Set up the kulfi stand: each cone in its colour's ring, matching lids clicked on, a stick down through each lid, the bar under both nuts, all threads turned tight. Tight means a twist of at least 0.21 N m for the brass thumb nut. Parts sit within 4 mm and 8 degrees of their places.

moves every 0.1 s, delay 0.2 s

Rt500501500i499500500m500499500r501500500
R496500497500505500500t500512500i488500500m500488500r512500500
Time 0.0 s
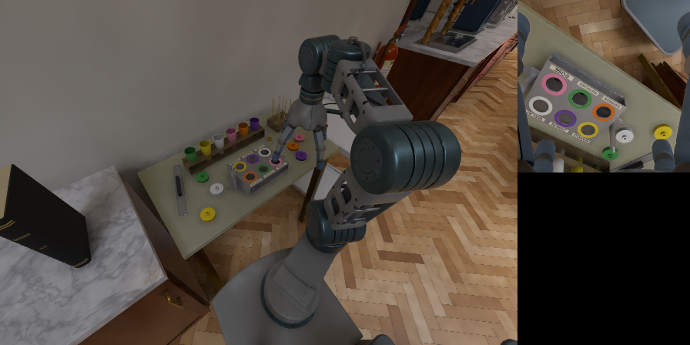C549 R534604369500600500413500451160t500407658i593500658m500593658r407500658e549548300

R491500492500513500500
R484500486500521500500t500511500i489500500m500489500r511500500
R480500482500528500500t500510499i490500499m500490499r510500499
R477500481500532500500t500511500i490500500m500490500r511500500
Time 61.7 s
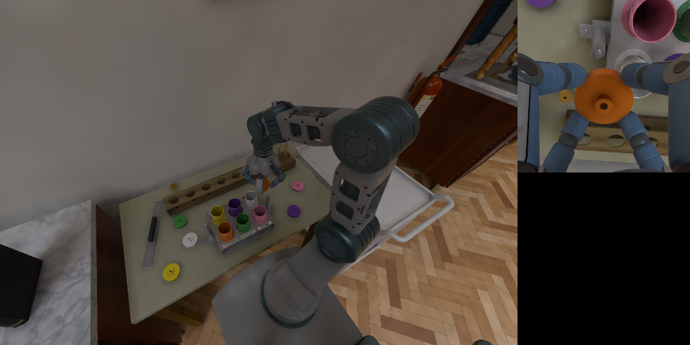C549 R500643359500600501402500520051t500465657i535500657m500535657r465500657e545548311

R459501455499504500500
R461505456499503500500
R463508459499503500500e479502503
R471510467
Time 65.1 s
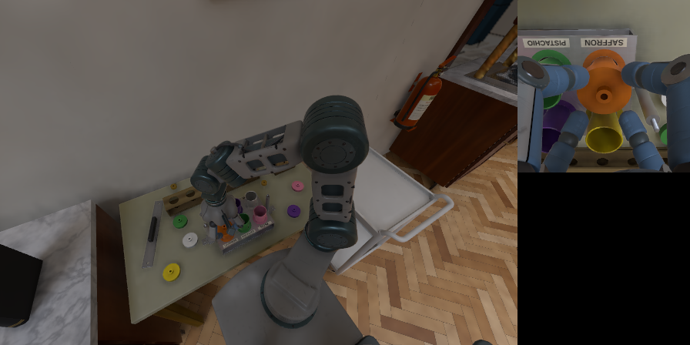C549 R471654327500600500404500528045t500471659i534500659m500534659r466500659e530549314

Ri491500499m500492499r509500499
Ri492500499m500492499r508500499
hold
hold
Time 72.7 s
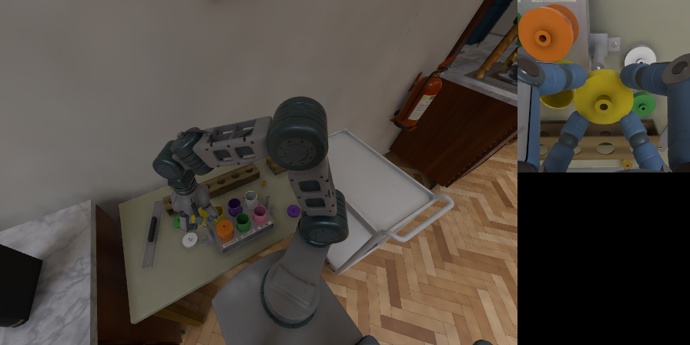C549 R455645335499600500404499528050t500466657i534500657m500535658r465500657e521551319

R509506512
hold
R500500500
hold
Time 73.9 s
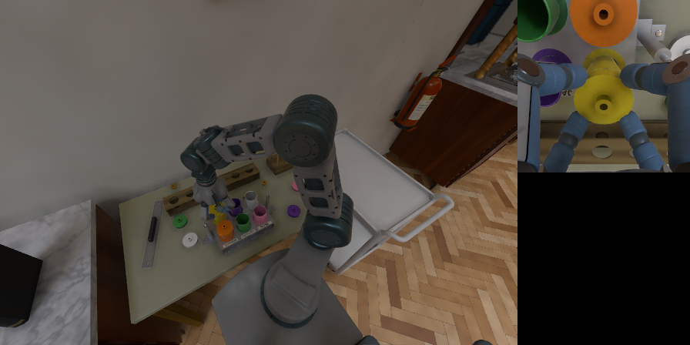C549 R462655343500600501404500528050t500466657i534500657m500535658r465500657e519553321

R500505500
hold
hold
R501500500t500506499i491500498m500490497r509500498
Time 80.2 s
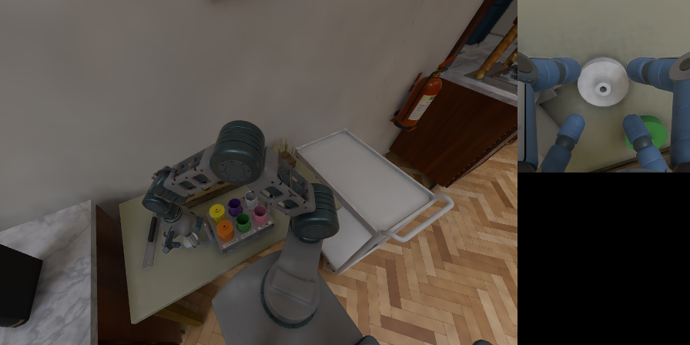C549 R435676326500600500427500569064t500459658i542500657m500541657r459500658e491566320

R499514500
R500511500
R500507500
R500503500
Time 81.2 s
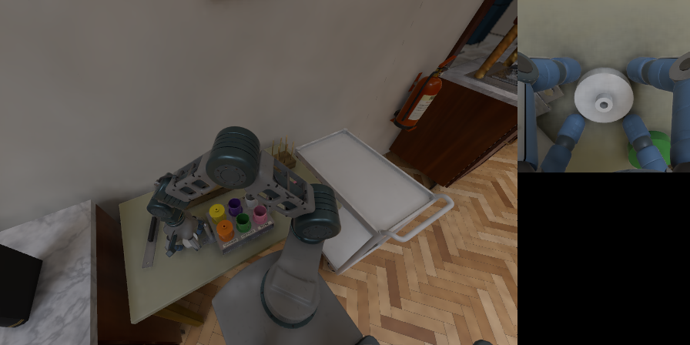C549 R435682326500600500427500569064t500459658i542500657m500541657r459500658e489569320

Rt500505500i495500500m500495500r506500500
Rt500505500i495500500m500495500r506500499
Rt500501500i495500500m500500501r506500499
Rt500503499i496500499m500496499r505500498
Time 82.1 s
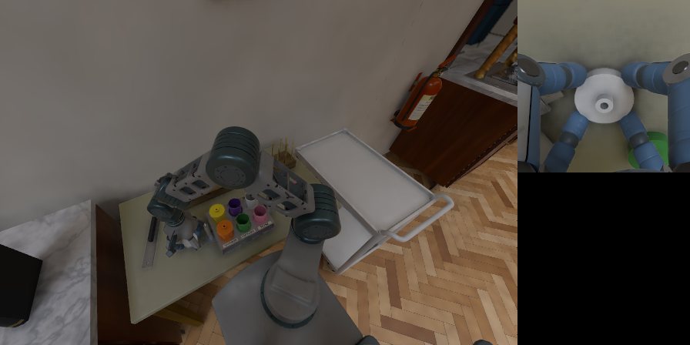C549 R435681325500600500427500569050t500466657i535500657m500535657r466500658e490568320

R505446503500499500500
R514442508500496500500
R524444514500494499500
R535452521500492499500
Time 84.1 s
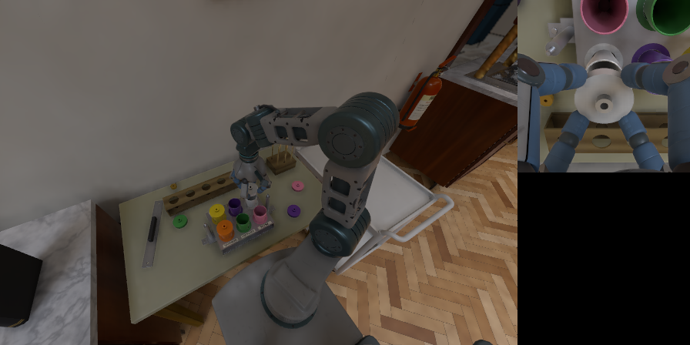C549 R493646360500600500404500528050t500466657i535500657m500535657r466500658e540549316

R500520501e495506502
R500522500e494507503
R500518499e494505504
R499513500e496501504
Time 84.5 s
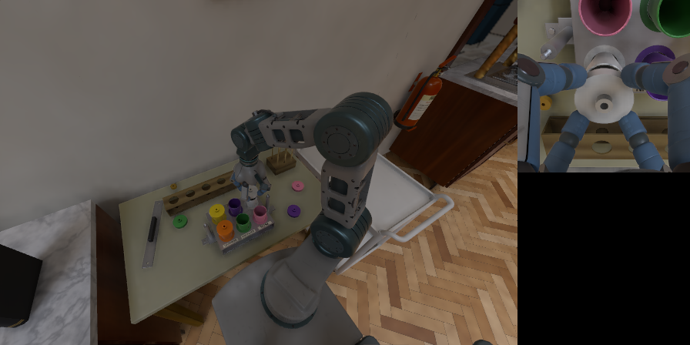C549 R493653360500600501404500528050t500466657i535500657m500535657r466500658e538551318

R499508500
R500505499
hold
hold
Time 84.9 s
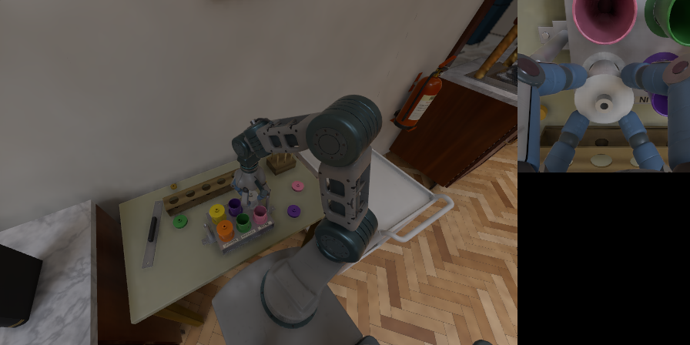C549 R493658360500600501404500528050t500466657i535500657m500535657r466500658e536551319

R500500500t500505499i491500498m500490497r510500497
R500497500t500502499i497500499m500497499r503500499
R500491500t500499500i501500500m500501500r499500500
R500487500499500500500t500497500i503500500m500503500r497500500
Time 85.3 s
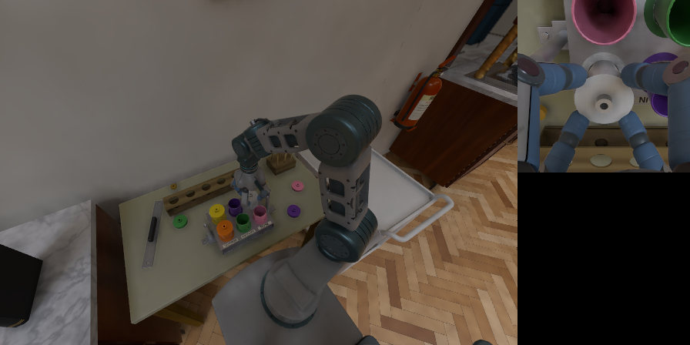C549 R493658360500600501404500528050t500465657i535500657m500535657r465500658e536551319

R500491500t500496500i504500500m500504500r496500500
hold
Rr496500500
Rt500499500r498500500
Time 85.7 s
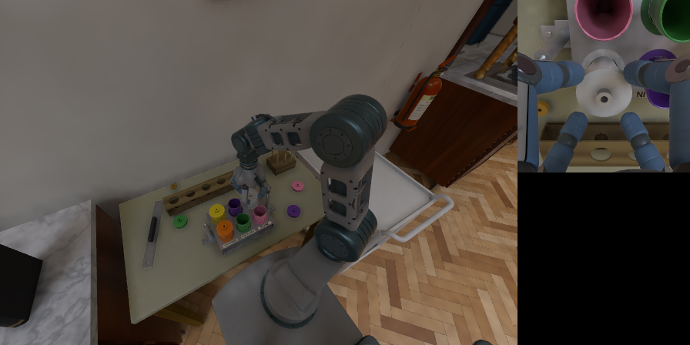C549 R493654360500600500404500528058t500462657i539500657m500539657r462500658e538551318

R500499500t500499500i501500500m500501500
hold
Rt500499500
Rt500501500i499500500m500499500r501500499
Rt500510502i494500502m500494502r506500502
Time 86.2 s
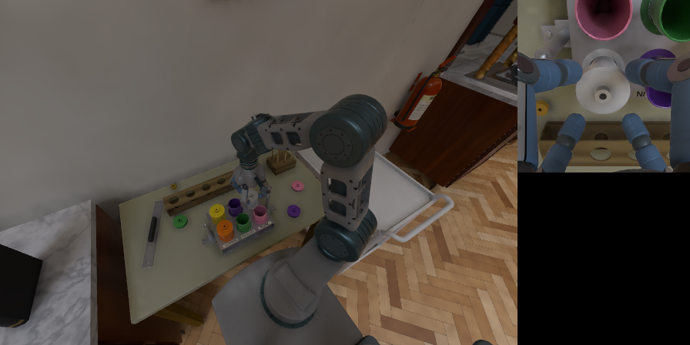C549 R493654360500600500404500528061t500460657i540500657m500540657r460500658e538551318

hold
Rt500511501i494500502m500494502r506500502
Rt500511499i492500500m500492500r508500500
Ri491500499m500491499r510500499
Ri490500498m500490498r510500498
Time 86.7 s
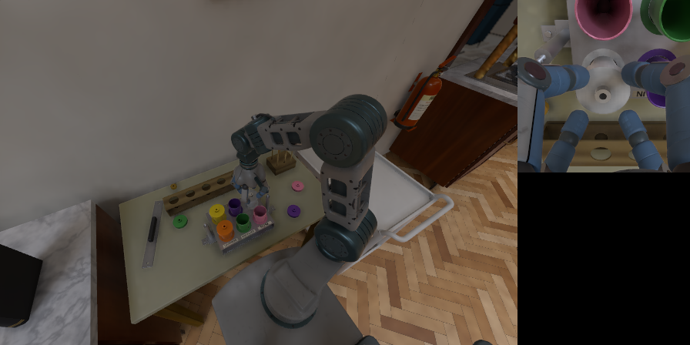C549 R493654360500600500404500528044t500471659i534500659m500534659r466500660e538551318

Ri492500498m500492498r508500498
Ri495500499m500495499
hold
hold
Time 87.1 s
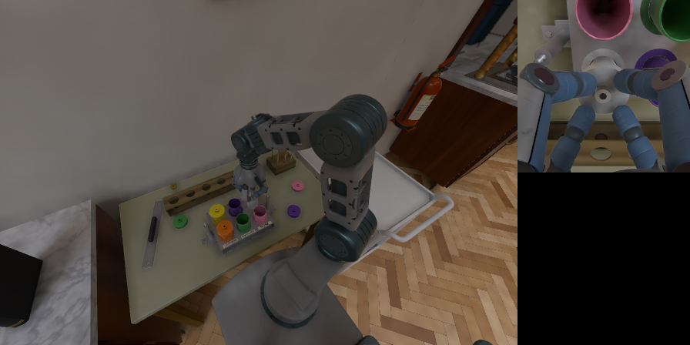C549 R493654360500600500404500528027t500478658i524500658m500524658r476500658e538551318

R500504500
R500509500
R500512500
R500516500i499500500m500499500
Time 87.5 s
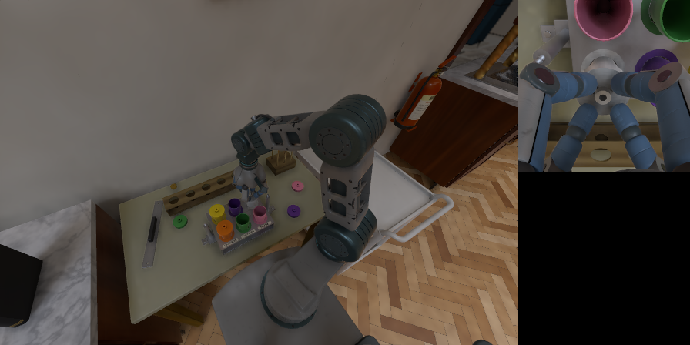C549 R492655360500600500404500528025t500478658i522500658m500522657r477500657e537551319

Rt500499500
R501515500t500498501m500500501r500500501
Rt500497502i500500502r500500502
Rm500500502r501500502
R501514500t500496503r502500502
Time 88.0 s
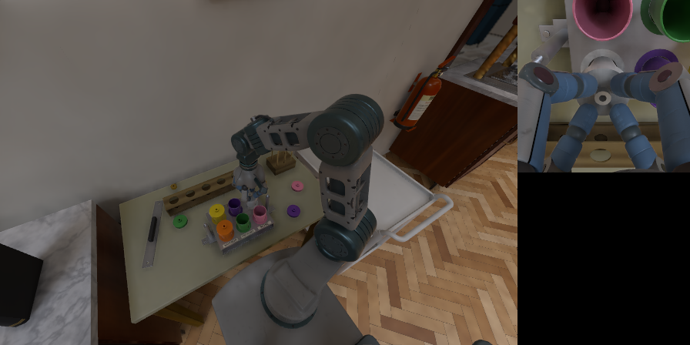C548 R492655360499600501404499528024t500479657i522500657m500522657r478500657e537551320

R501505500
R501496500t500499500i501500500m500501500r499500500
R501494499t500499499i501500499m500501499r498500499
Rt500501498r497500499
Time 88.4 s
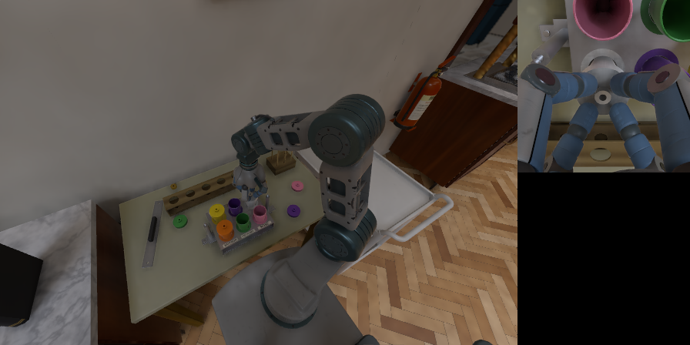C549 R492655360500600500404500528025t500477659i522500658m500522659r479500659e537551318

Rr499500499
hold
R500498501t500494500i506500500m500507500r494500500
R503489502t500482500i518500500m500518500r482500500
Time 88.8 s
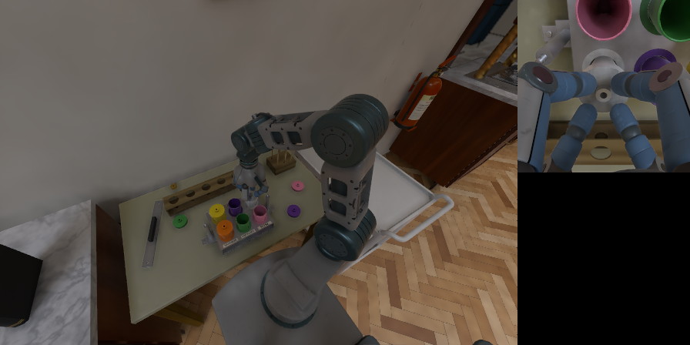C549 R493653360500600500404500528026t500478657i523500657m500522657r477500657e538550318

R509480506t500482500i518500500m500518500r482500500
R523481513t500487500
R536488520
R546500526
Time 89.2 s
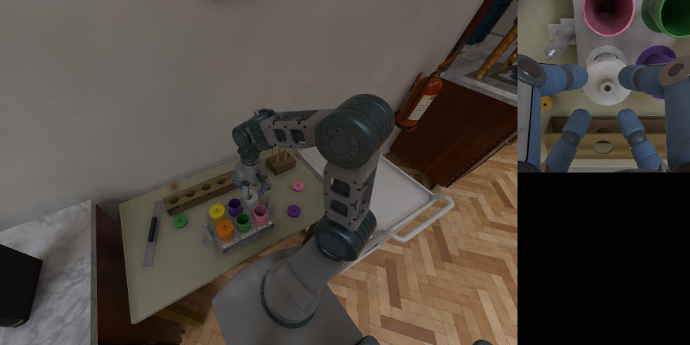C549 R496648362500600500404500528057t500461657i538500657m500537658r462500658e542549316

R550510529
R551518529
R550522528
R549527527
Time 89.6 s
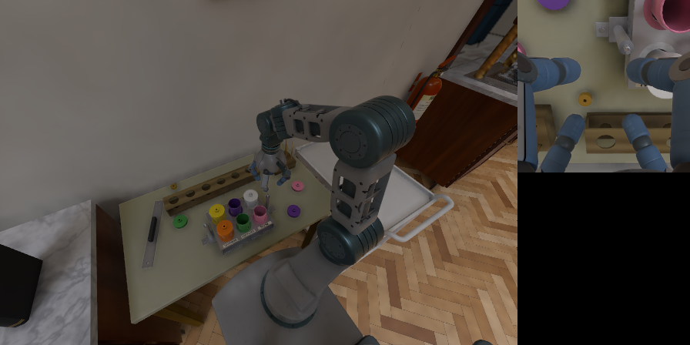C549 R515649373500600500404500528064t500459657i541500657m500541657r459500657e547550318

R547531527e510515525
R542535524e510517527
R536537520e509519528
R525535515
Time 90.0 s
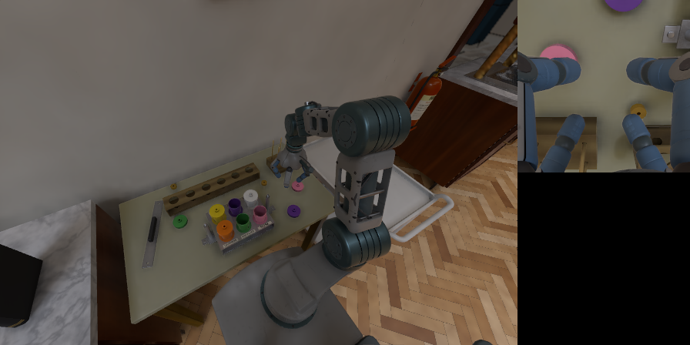C549 R536661384500600499404500528064t500459657i541500657m500541657r459500657e551556329

R514529508
R505516503
R501505501
hold
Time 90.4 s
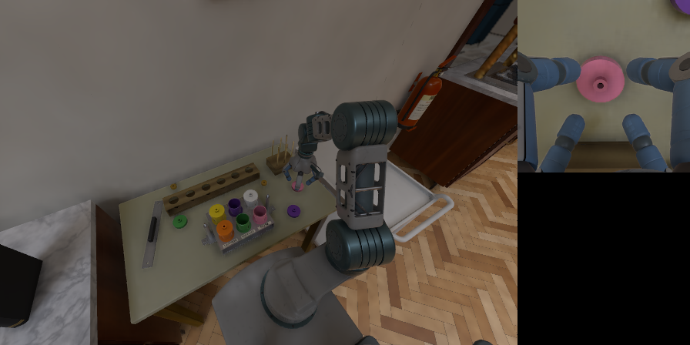C549 R546674390500600500404500528064t500458657i541500657m500541657r459500657e553561337

hold
R499505500
R499510501
R499513501
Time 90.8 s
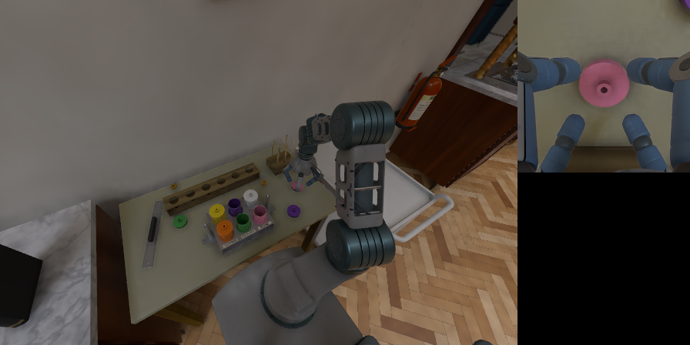C549 R546675390500600500404500528064t500458657i541500657m500541657r459500657e553562337

R499514500
R500511500
R500508500
hold
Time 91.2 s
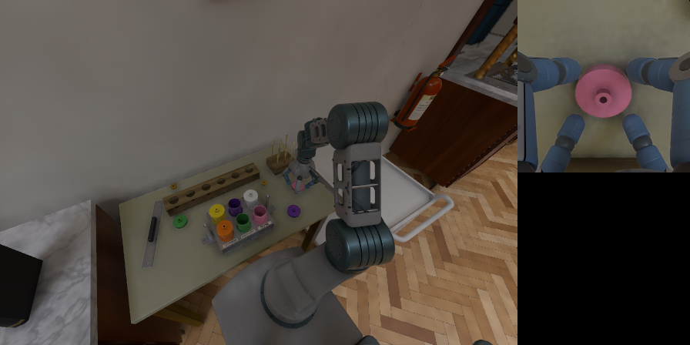C549 R546681390500600500404500528064t500458657i541500657m500541657r459500657e552564340

hold
hold
R500501500t500504500i495500500m500495500r505500500
R500502500
Rt500504500m500495500
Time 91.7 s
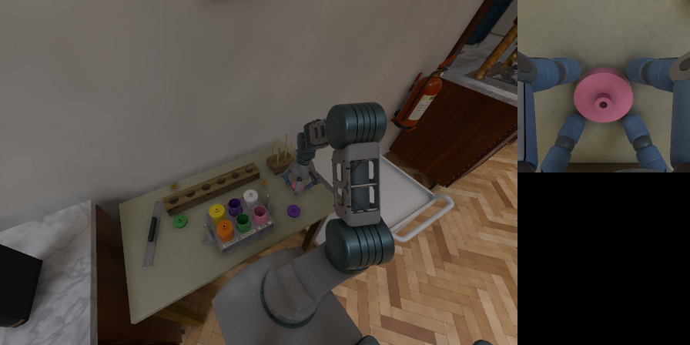C549 R546682390500600500404500528062t500459657i541500657m500541657r459500657e552565341

Rt500504500i495500500m500495500r505500500
Rt500504500i495500500m500495500r505500500
Rt500499500i499500500m500495500r501500500
Rt500502500i496500499m500496499r504500499
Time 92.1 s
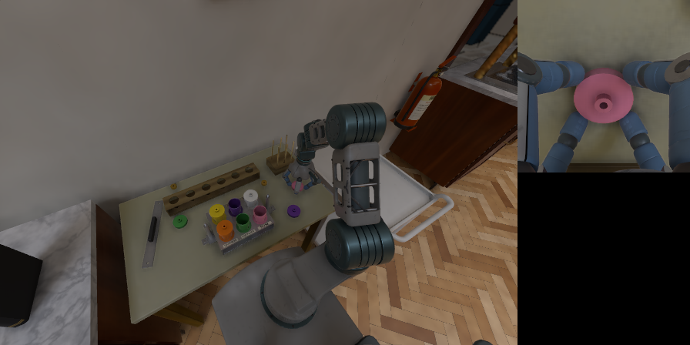C549 R546682390500600500404500528053t500464657i536500658m500536658r464500658e552565341

Rt500505498i491500497m500491497r509500497
R500499499t500509497i487500495m500488495r513500495
R497488496
R492475492t500507498i488500496
R483463482
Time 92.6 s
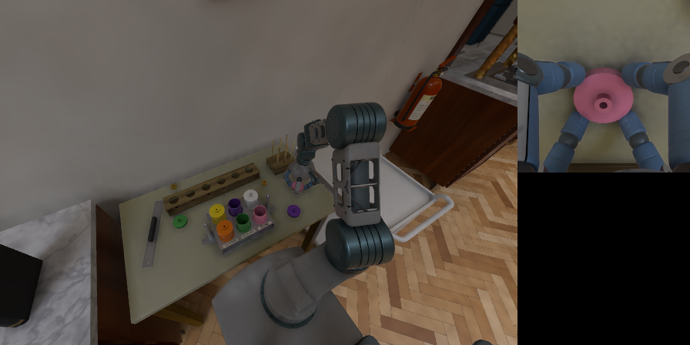C549 R546682390500600500404500528051t500464657i535500657m500534657r465500657e552563339

R474458473
R468458466
R464460463
R462463460
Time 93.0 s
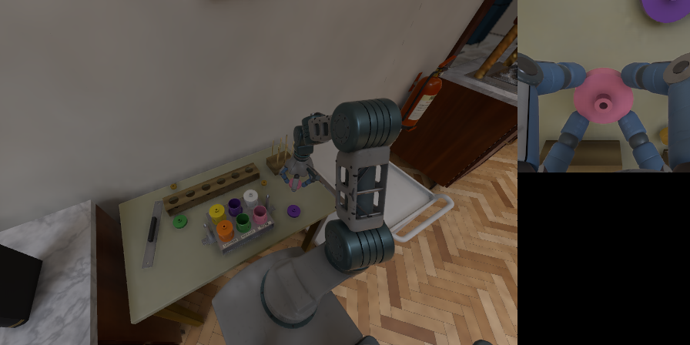C549 R537666381500600501404500528051t500465657i535500657m500534657r465500657e550553324

R460466458
R459470457
R459474456
R460481457
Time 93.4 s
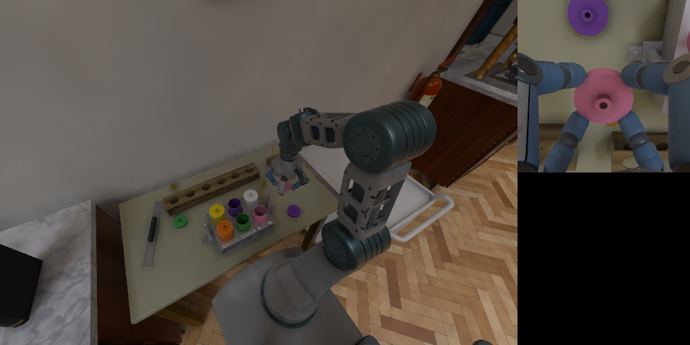C549 R521650364500600501404500528051t500465657i535500657m500534657r465500657e551548307

R463490461
R472502472e496500499
R483512482
R492510491
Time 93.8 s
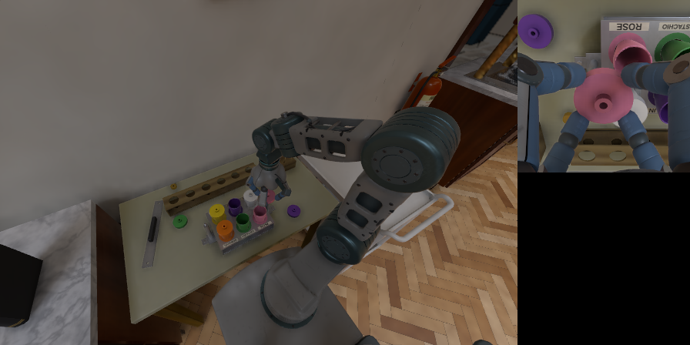C549 R505643347500600501404500528051t500465657i535500657m500534657r465500657e553547303

R497504498
hold
hold
R500507500
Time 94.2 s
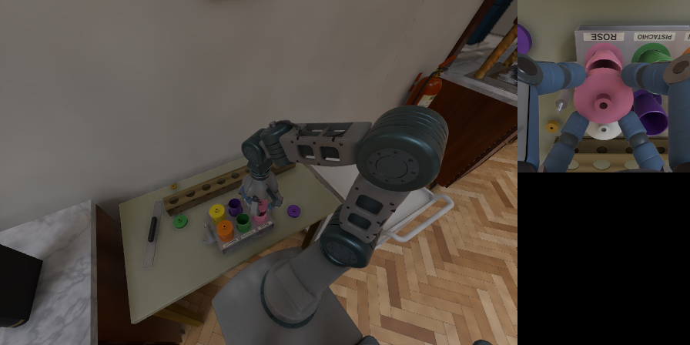C549 R502647343500600500404500528051t500465657i535500657m500534657r465500657e551547304

R500515500
R500520500
R500522500
R500519500
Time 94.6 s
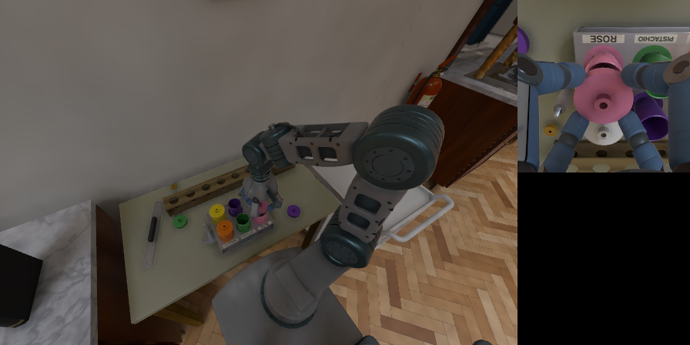C549 R502651343500600500404500528051t500465657i535500657m500534657r465500657e549548306

R500513500
R500508500500500500500
R500505500
R500503500
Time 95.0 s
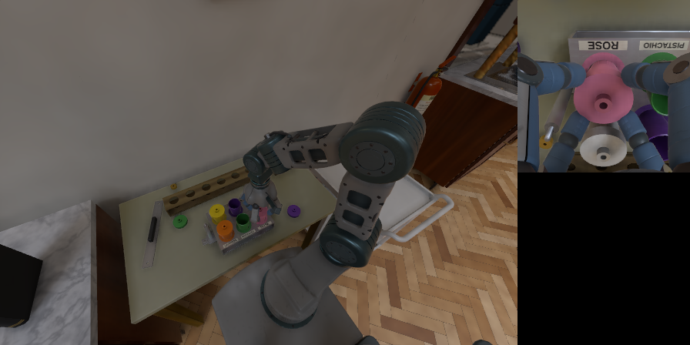C549 R502658343500600500404500528051t500465657i535500657m500534657r465500657e546548309

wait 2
R500500500t500503499i494499499m500495499r506499499
R500496500t500501500i501500500m500500501r500500501
R500491500t500498500i502500500m500502500r498500500
R500487499t500497500i503500500m500503500r497500500
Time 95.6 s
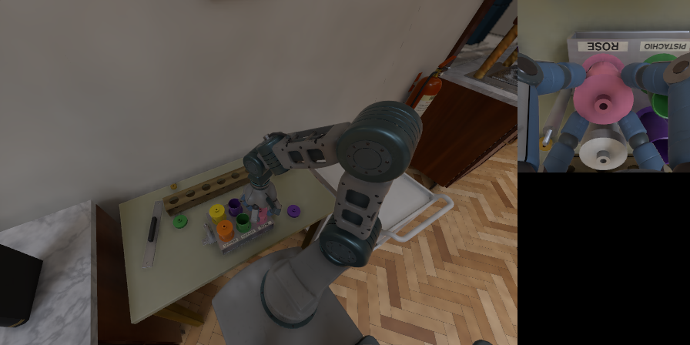C549 R502658343500600500404500528051t500464657i535500657m500535657r465500657e546548308

R500490499m500502499r498500499
hold
Rt500499500i502500500m500502500r498500500
Rt500499500
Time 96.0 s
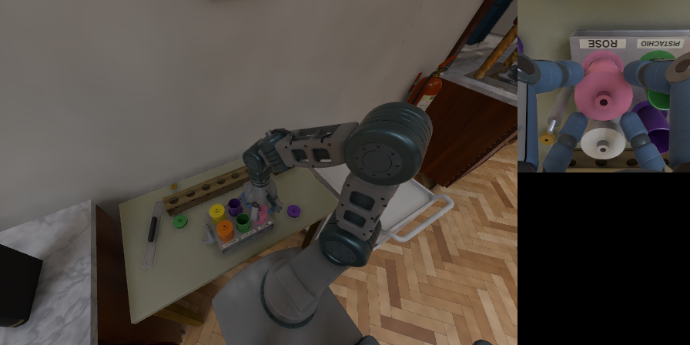C549 R502654343500600500404500528057t500461657i538500657m500538657r462500657e548548307

Rm500502500
Ri501500500
Rt500499500m500501500r499500500
Rt500501500i499500500m500497500r502500500
